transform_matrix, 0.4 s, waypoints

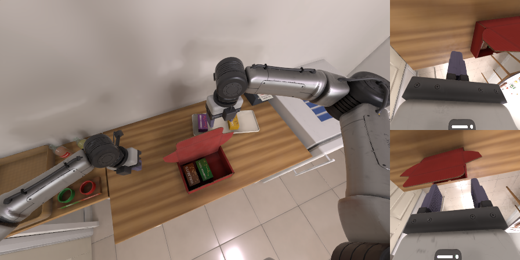R 456 -215 330, 0 0 -100, -6 -100 0, 62. L 460 112 193, -6 -27 -96, -22 -94 27, 0. Base. Camera 221 -25 764, 45 -19 -87, -38 -92 0
right matrix: 0.998 -0.060 -0.001 0.456 -0.060 -0.998 0.004 -0.215 -0.002 -0.004 -1.000 0.330; gripper: 0.062
left matrix: 0.974 -0.219 -0.064 0.460 -0.228 -0.936 -0.267 0.112 -0.002 0.274 -0.962 0.193; gripper: 0.000
base: 0.000 0.000 0.000

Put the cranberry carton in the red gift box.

right matrix: 0.963 -0.268 0.005 0.531 -0.268 -0.963 0.002 -0.221 0.004 -0.004 -1.000 0.281
left matrix: 0.974 -0.219 -0.065 0.460 -0.228 -0.936 -0.267 0.113 -0.002 0.274 -0.962 0.193
